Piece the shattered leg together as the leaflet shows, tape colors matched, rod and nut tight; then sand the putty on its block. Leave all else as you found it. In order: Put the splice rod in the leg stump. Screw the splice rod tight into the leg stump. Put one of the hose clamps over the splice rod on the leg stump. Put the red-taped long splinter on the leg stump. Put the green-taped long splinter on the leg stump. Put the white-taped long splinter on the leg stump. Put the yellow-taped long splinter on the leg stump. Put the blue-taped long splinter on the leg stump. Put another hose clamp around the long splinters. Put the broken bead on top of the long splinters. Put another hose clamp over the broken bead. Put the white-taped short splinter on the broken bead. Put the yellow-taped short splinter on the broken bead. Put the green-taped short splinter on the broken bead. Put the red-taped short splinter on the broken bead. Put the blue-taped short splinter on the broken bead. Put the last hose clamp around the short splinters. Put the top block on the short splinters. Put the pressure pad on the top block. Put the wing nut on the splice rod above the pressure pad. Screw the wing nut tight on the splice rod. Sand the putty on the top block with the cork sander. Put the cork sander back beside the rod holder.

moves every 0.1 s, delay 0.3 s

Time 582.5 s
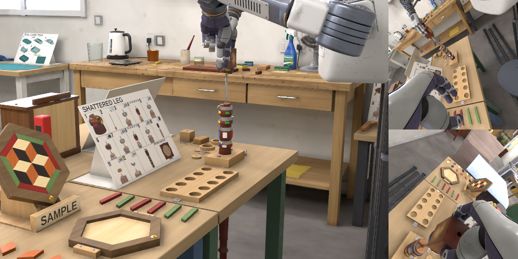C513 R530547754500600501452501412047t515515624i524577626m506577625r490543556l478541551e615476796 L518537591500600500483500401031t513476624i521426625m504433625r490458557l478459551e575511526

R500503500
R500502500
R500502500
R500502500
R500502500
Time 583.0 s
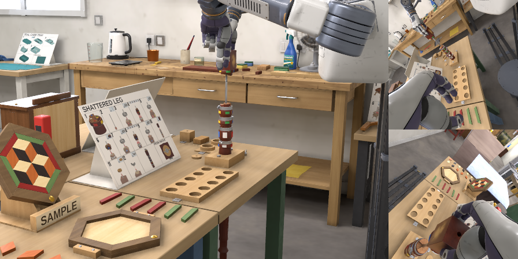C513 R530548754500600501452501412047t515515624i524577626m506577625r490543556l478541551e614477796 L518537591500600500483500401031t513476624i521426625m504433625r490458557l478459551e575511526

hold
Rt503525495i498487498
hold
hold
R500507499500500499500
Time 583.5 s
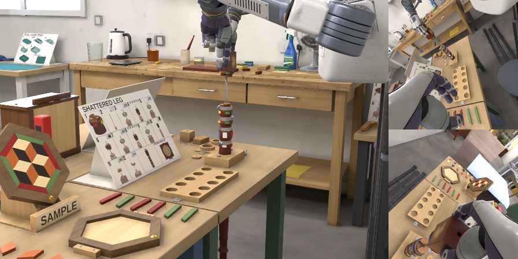C513 R530549754500600501452501412047t515515624i524577626m506577625r490543556l478541551e614477796 L518537591500600500483500401031t513476624i521426625m504433625r490458557l478459551e575511526

R500516499
R500526500
R500531500e490507502
R500533500
R500531499501500500500
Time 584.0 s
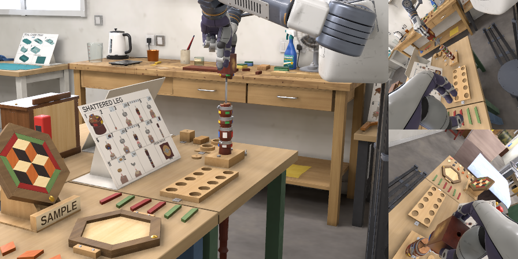C513 R530553753501600501452502412047t516515625i523577626m506576625r490543556l478541551e613478796 L518537591500600500484500401031t513476624i521426625m504433625r490458557l478459551e575511526

R500527499
R500521499t501525495m500489497
R500516500
R500510500
R500505500
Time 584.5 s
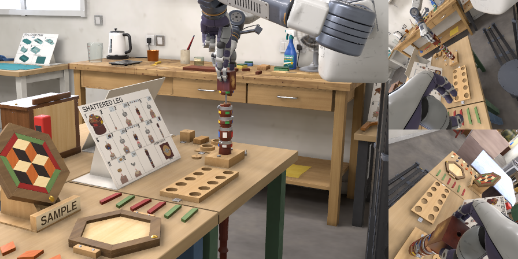C513 R530569753502600502452503412047t516515625i523577626m506576625r490543556l478541551e607482797 L518537591500600500483500401031t513476624i521426625m504433625r490458557l478459551e575511526

hold
hold
R500500500500499500500
R500501500t500525495i500487498
R501501500499499500500
R501501500499498500500
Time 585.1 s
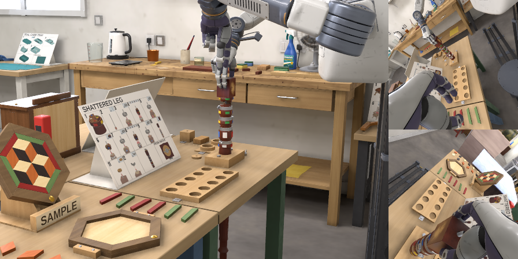C513 R530574753501600502452502412047t516515625i523577626m506576625r490543556l478541551e605484798 L518537591500600500483500401031t513476624i521426625m504433625r490458557l478459551e575511526

R500501500
R500501500500499500500
R500502500
R500502500500499500500
R499501500500498500500
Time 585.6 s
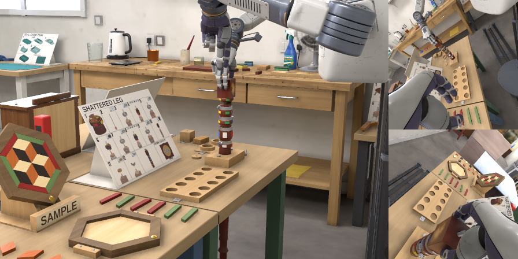C513 R530574753501600501454502411046t515515624i524576626m506576625r490543556l478541551e605486798 L518537591500600500483500401031t513476624i521426625m504433625r490458557l478459551e575511526

R499500500500496500500
R499501500
hold
R500501500500505500500
R500500500500509500500e502492498
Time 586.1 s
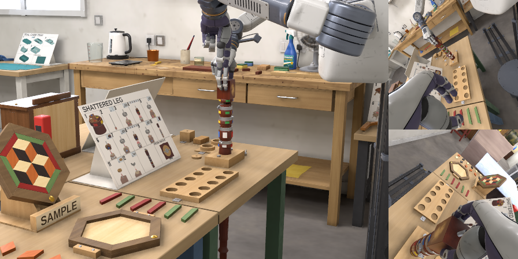C513 R530575753501600501457502410046t515515624i524576626m506577625r490543556l478541551e604487798 L518537591500600500483500401031t513476624i521426625m504433625r490458557l478459551e575511526

R500500500
R500501500
R500502500500499500500
R500502500500498500500
R500501500500497500500
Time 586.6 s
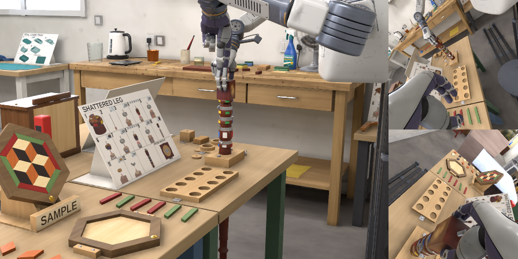C513 R530576753501600501451502413046t515515624i524576626m506577625r490543556l478541551e604485798 L518536591500600500483500401031t513476624i521426625m504433625r490458557l478459551e575511526

R500501500500497500500
Rt503524495
hold
hold
R501500500500501500500
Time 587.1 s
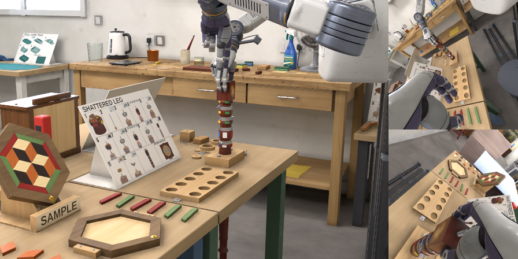C513 R530577753501600501454502411046t515515624i524576626m506576625r490543556l478541551e603486798 L518537591500600500483500401031t513476624i521426625m504433625r490458557l478459551e575511526

R501499500500502499500
hold
R500498500500501500500
R500498500500499500500
R500499500500496500500
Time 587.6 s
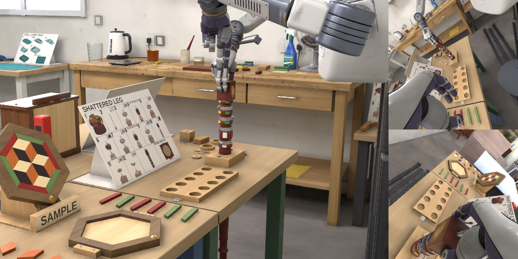C513 R530577753502600501453502412047t516515624i524576626m506576625r490543556l478541551e604486798 L518537591500600500483500401031t513476624i521426625m504433625r490458557l478459551e575511526

hold
hold
R500500500
R500501500
R500498499
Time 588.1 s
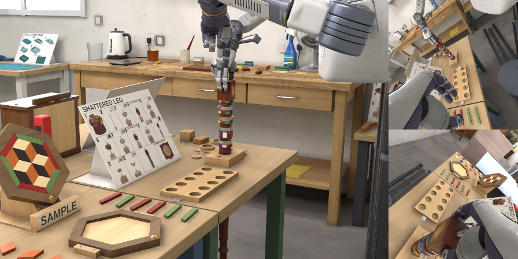C513 R530576754502600501456502410047t516515624i524576626m506576625r490543556l478541551e603486798 L518537591500600500484500401031t513476624i521426625m504433625r490458557l478459551e575511526

R500496499
hold
R500499500500501500500
R500500500500505500500
R500500500500509500500
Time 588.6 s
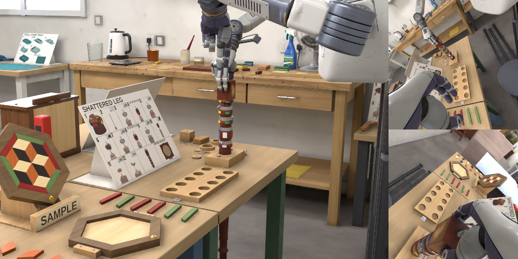C513 R530576753502600501456502410047t516515624i524576626m506576625r490543556l478541551e603486798 L518537591500600500483500401031t513476624i521426625m504433625r490458557l478459551e575511526

R500501500
R500501500
R500502500500499500500
R500501500500498500500
R500501500500497500500
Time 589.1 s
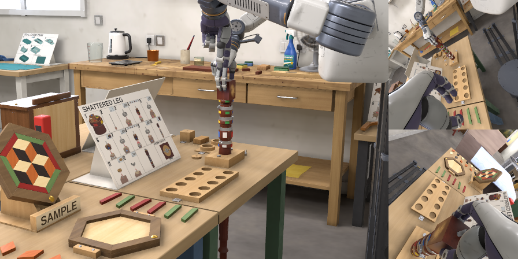C513 R530576753502600501449502414047t516515624i524576626m506576625r490543556l478541551e605485798 L518537591500600500483500401031t513476624i521426625m504433625r490458557l478459551e575511526

R500501500500497500500
Rt501525495i498487497m500489497
hold
hold
R500500500
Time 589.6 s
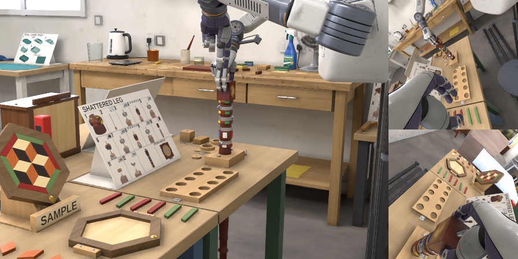C513 R530577753502600501452502413047t516515624i524576626m506576625r490543556l478541551e604486798 L518537591500600500483500401031t513476624i521426625m504433625r490458557l478459551e575511526

R500499500500499500500
hold
R500498500500498499500
R500498500500496499500
R500499500499494500500
R500500500499495500500
R501500500500498500500
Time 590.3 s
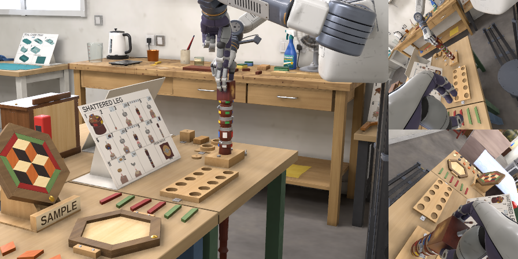C513 R530576753502600501453502412046t516515624i523576625m506576625r490543556l478541551e604486798 L518537591500600500483500401031t513476624i521426625m504433625r490458557l478459551e575511526

R500500500
hold
R500498500500501500500
R500496500500502500500
hold
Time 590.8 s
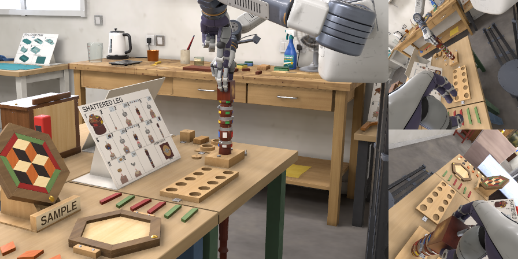C513 R530576754503600501459502409046t515515624i523576625m506576625r490543556l478541551e603487798 L518537592500600500483500401031t513476624i521426625m504433625r490458557l478459551e575511526

R500499500500502500500
R500500500500505500500
R500501500500508500500
R500501500500506500500
R500501500
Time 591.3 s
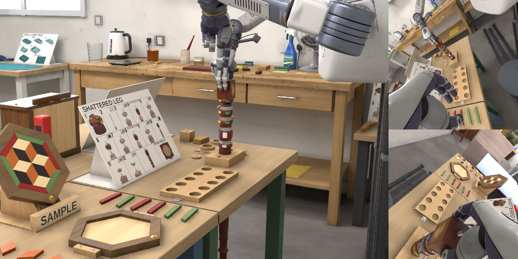C513 R530576754503600501456502410046t515515624i523576625m506576625r490543556l478541551e604487798 L518537591500600500483500401031t513476624i521426625m504433625r490458557l478459551e575511526

R500501500500499500500
R500501500500498500500
R500501500500497500500t500524495
R500502499500497500500
hold
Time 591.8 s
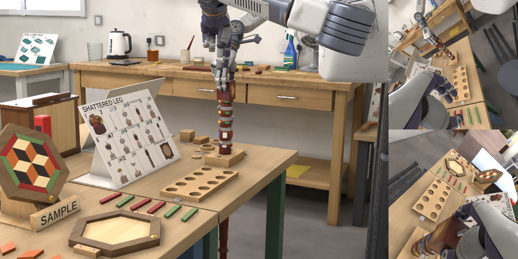C513 R530576754503600500450502413046t515515624i523576625m506576625r490543556l478541551e604486798 L518537591500600500483500401031t513476624i521426625m504433625r490458557l478459551e575511526

R500501500
hold
hold
Rt501513498i500494499m500494499
Rt501500500i500500501m500499500
Rt500498500i500502500m500502500
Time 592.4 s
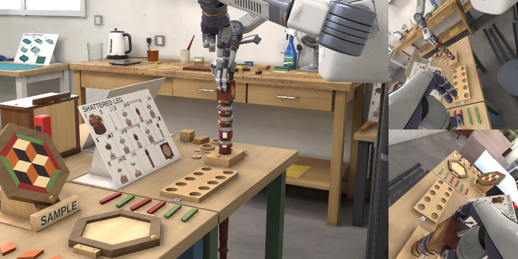C513 R530577753502600501453502412047t515514624i523576625m506576625r490543556l478541551e604487798 L518537591500600500483500401031t513476624i521426625m504433625r490458557l478459551e575511526

Rt500496500i500504500m500504500
Rt500491500i500510500m500511500r500499502l500499501
Rt500491500i500510500m500511500r501497503l501497503
Rt500495500m500507500r500498506l501498505
Rt500499500r500499504
Rt500501500l500500502
Rr500500502l500500502
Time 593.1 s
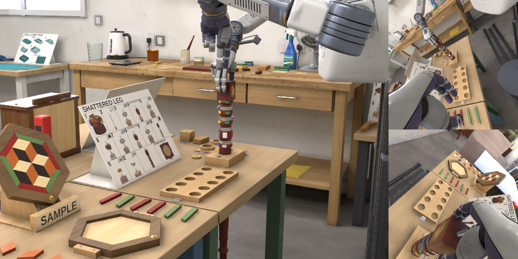C513 R530577753503600501453502412068t515504624i523587626m506588625r490541558l478539553e604487798 L518537591500600500483500401031t513476624i521426625m504433625r490458557l478459551e575511526

hold
Rr500500502
Rr500500502l501500502
R500499500r500500502
R500494500r500500502
R500487500l500500501
R500480500e506490498
R500476500
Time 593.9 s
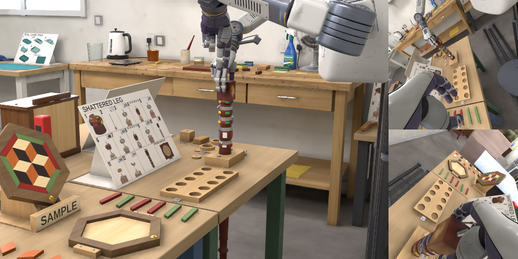C513 R530577753503600501453502412069t515505624i523588625m506589625r490540564l479539559e604487798 L518537591500600500483500401031t513476624i521426625m504433625r490458557l478459551e575511526

R500475500
R500476500
R500479500
R500483500
R500488500
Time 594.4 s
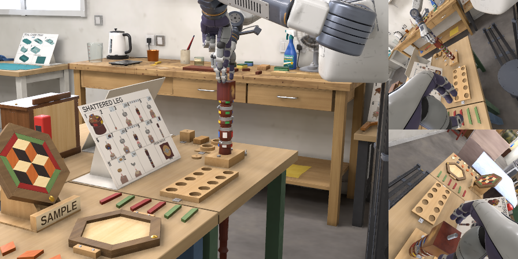C513 R530567753502600501453502412069t515505624i523588625m506589625r490540566l479539560e607483798 L518537591500600500483500401031t513476624i521426625m504433625r490458557l478459551e575511526

R500491500
hold
hold
R500500500
hold
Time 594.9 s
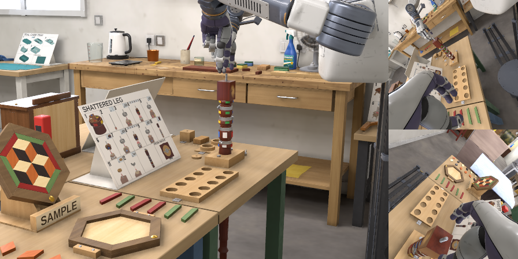C513 R530559753502600501453502412069t515505624i523588625m506589625r490540566l479539560e610481797 L518537591500600500484500401031t513476624i521426625m504433625r490458557l478459551e575511526

hold
Ri500501500m500499500
Rt500496500i498505500m499487496
Rt500490500i495511500m498466480
Rt500486499i494512499m499460462
Rt500487498i494511498m501472460
hold
Rm501497490
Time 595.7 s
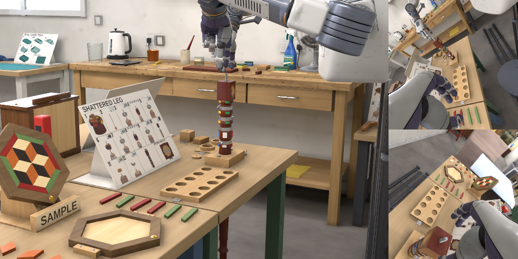C513 R530558753503600500453502412068t515500625i521595626m505571619r490540566l479539560e610481797 L518537591500600500483500401031t513476624i521426625m504433625r490458557l478459551e575511526

Rm500499494
Rm500500495
hold
hold
hold
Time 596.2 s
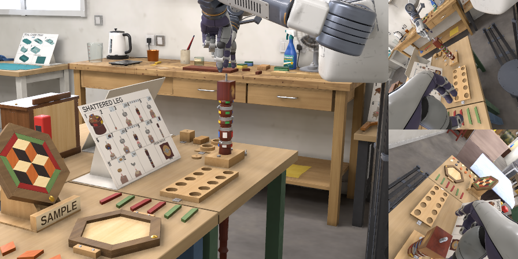C513 R530558753502600500453502412072t515488623i515606624m506543578r490540566l479539560e610481797 L518537591500600500483500401031t513476624i521426625m504433625r490458557l478459551e575511526

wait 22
Re498495498
Re496489495
Re495485493
R498500501t500514502i500493502
R492500504t501517500i500489502
R485500508t500516496i500487501e490507502
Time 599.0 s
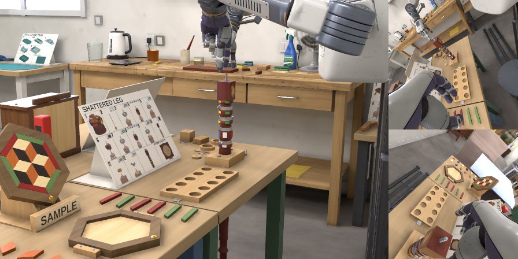C513 R530558753502600500453502412072t515488623i515606624m506543574r490540566l479539560e610479797 L518537592500600500483500401031t513476624i521426625m504433625r490458557l478459551e575511526

R477500513t500512490i500488495e484514503
R471500516t500510486i500490490e480515502
R471501515t500505491i500491487e478508498
R474500513t500502494i500497492e478503496
R479500510t499501498i500497494
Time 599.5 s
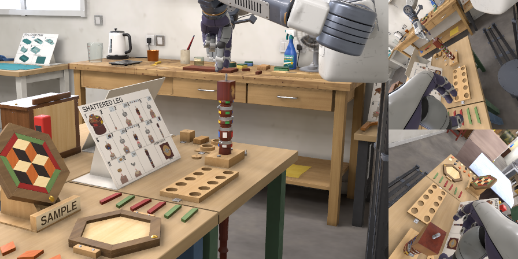C513 R525558756503600501453502412044t515508619i515590625m506543574r490540566l479539560e605479796 L518536591500600500484500401031t513476624i521426625m504433625r490458557l478459551e575511526

R484500508
R489500506t501500500
R493499509500501500500t501500500
R498498519501505501500
R503498531501508502500
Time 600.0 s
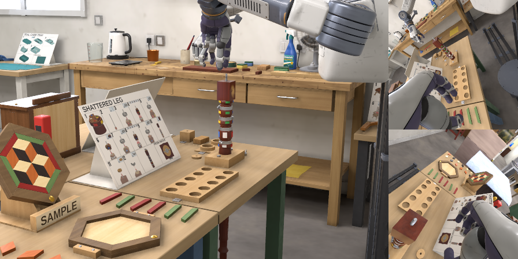C513 R512558763503600500453502412032t515514609i515580610m506543574r490540566l479539560e595482794 L518537591500600500483500401031t513476624i521426625m504433625r490458557l478459551e575511526

R508499542501511503500
R510500549501514503500
R513502551501515502500e528509508
R515505550501515502500
R517508549500515502500
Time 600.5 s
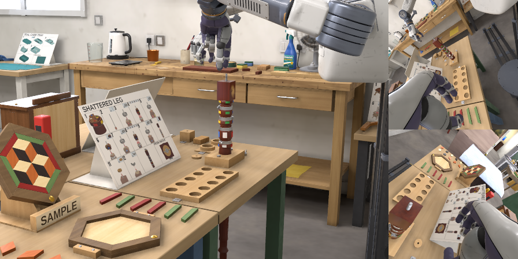C513 R512558775500600501445501417032t516514609i515579610m506543574r490540566l479539560e599484797 L517537591500600500484500401031t513476624i521426625m504433625r490458557l478459551e575511526

R519512547499515501500
R521517545498515501500
R522522542497516501500
R523529538496516500500
R521532532496514499500
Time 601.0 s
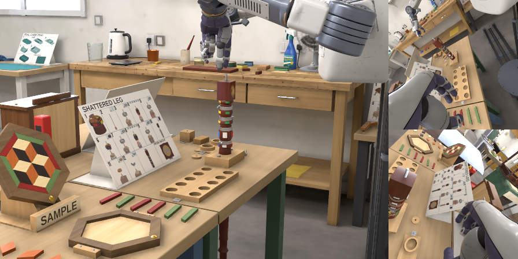C513 R520561801497600501424499435032t516514609i515579610m506543574r490540566l479539560e614493801 L518537591500600500484500401031t513476624i521426625m504433625r490458557l478459551e575511526

R516530522496511499500
R511525513497508500500
R510524510497507499500e504508500
R510528508496507499500
R509538505494508498500
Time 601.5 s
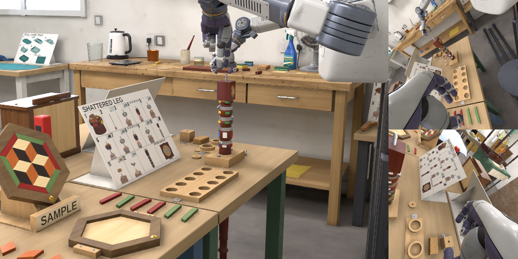C513 R531575819497600495410495457032t516514609i515579610m506543574r490540566l479539560e624508803 L518536592500600500484500401031t513476624i521426625m504433625r490458557l478459551e575511526

R506548500493509498500e507556495
R501552493493508497500e473506500 Le499501500
R500554489491508497500
R494556480491506497500
R491556474491503497500 Le501495500
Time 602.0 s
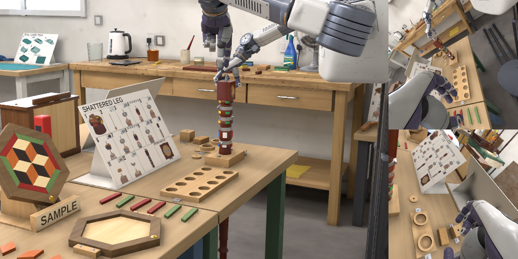C513 R535592820497599487405493469032t516514609i515579610m506543574r490540566l479539560e621509803 L518537591500600500484500401031t513476624i521426625m504433625r490458557l478459551e575512526

R481543473490500499500
R476549464488499499500
R468565448486498497500
R457577433484496496500
R445587416483495495500
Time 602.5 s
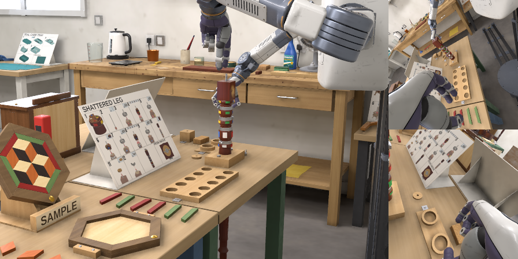C513 R534609814501598481402497478032t516514609i515579610m506543574r490540566l479539560e614513803 L517536592500600500483500401031t513476624i521426625m504433625r490458557l478459551e574513526

R433596399482493494500e414462481
R423602383481491493500e399456475
R413607367480490492500
R403611353480488492500
R394615341480486491500
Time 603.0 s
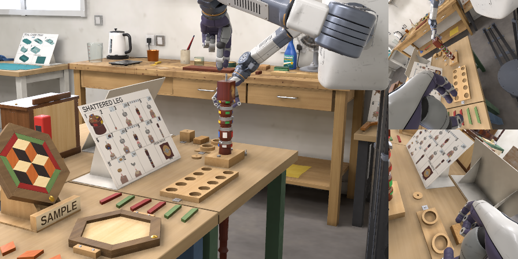C513 R534609814501598481402497478032t516514609i515579610m506543574r490540566l479539560e614513803 L517537591500600500483500401031t513476624i521426625m504433625r490458557l478459551e575512526

R387616331480484491500
R381618323480483490500
R376618315480482490500
R373620310480481490500
R372625310
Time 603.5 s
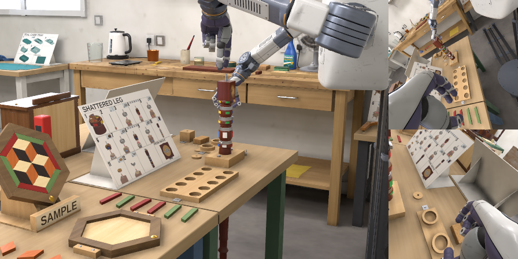C513 R534609814501598481402497478032t516514609i515579610m506543574r490540566l479539560e614513803 L518537591500600500483500401031t513476624i521426625m504433625r490458557l478459551e575512526

R372629310
R372634309
R372637309
R372640309
R372641310
hold
hold
R500500500500500500500
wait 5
R501499501
R502498503
R503497505
R504495507500501500500
R505493509500502501500
R507493510
R509493511500502500500e511501500
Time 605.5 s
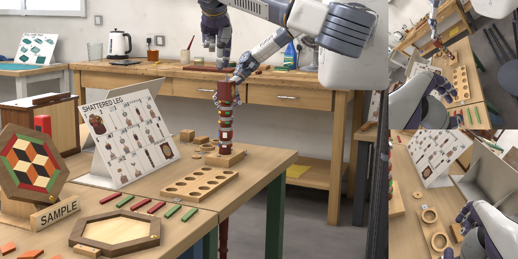C513 R536607816501598481402497479032t516514609i515579610m506543574r490540566l479539560e616513803 L518537591500600500483500401031t513476624i521426625m504433625r490458557l478459551e575512526

R510493511500502500500e513502500
R510493510
R510495509499502500500
R511497508498502500500
R510499507498502500500e513511499
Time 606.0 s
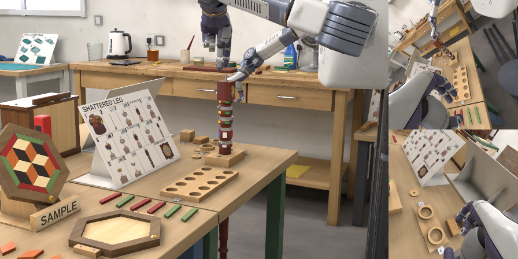C513 R539604821499598481402496482032t516514609i515579610m506543574r490540566l479539560e621514803 L518537591500600500483500401031t513476624i521426625m504433625r490458557l478459551e575511526

R509502504497502500500e509510498
R507504500496501500500e502503500
R504505497496500499500
R501508494496500499500
R497509490496499499500
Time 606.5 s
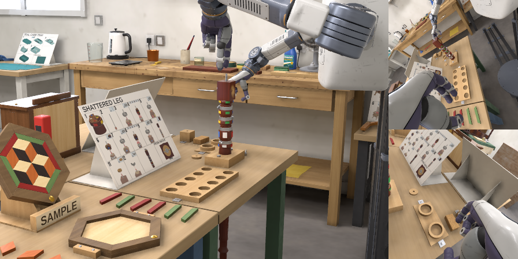C513 R545603824498597477401495485032t516514609i515579610m506543574r490540566l479539560e627519802 L518537591500600500484500401031t513476624i521426625m504433625r490458557l478459551e575512526

R494510487495498499500
R489510485495498499500
R486510483495497499500
R482507481496496499500e487501501 Le498503500
R479506479497496499500
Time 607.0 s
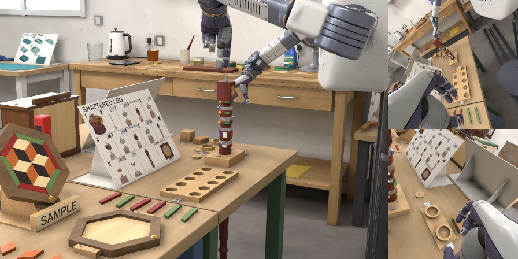C513 R544608819501595469401495484032t516514609i515579610m506543574r490540566l479539560e622517803 L518537591500600500484500401031t513476624i521426625m504433625r490458557l478459551e575513526

R478505477497495499500
R477504478497494498500
R475499479498494498500
R475498480499495499500
R476496481500495499500
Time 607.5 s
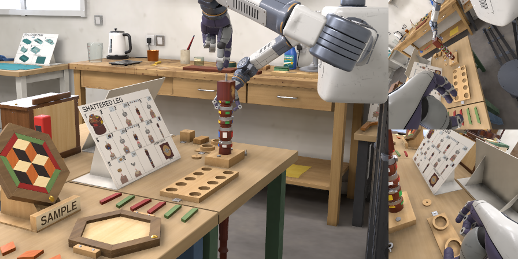C513 R534611808505593464403496477032t516514609i515579610m506543574r490540566l479539560e615523803 L518537591500600500483500401031t513476624i521426625m504433625r490458557l478459551e573518527

R479496483500495499500
R480495485500496499500
R483495487501496499500
R484495489501496500500
R488496491500497500500 Le517455492
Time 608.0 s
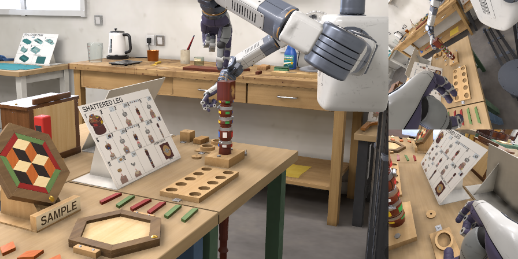C513 R522610798511592463405499468032t516514609i515579610m506543574r490540566l479539560e604525801 L518537591500600500484500401031t513476624i521426625m504433625r490458557l478459551e571523528

R491497494 Le517454492
R494497497500499500500 Le517460491
R498500499 Le513474490
Le506486491
Le499496491
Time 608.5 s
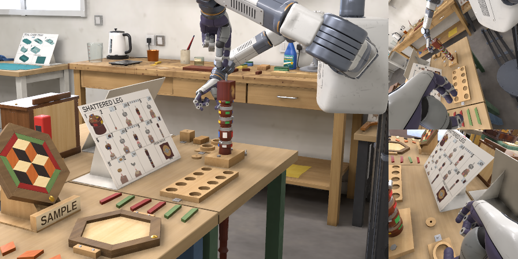C513 R515608794514593465407500463032t516514609i515579610m506543574r490540566l479539560e597524800 L517537593500600500482500402031t513476624i521426625m504433625r490458557l478459551e572519529

Le496498492
Le496498492
Le496498492
Le496498492
Le496497492
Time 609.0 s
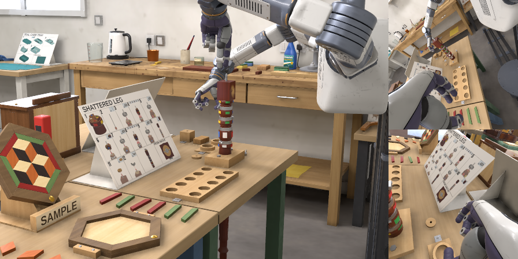C513 R515607793514593465407500463032t516514609i515579610m506543574r490540566l479539560e596523799 L517537591500600500484500401031t513476624i521426625m504433625r490458557l478459551e576513528

Le496497492
Le496497492
R500499500 L500499500
R500495500e500495500 L500495500e500495500
R500487500e500487500 L500487500e500487500
R500479500e500480500 L500480500e500480500
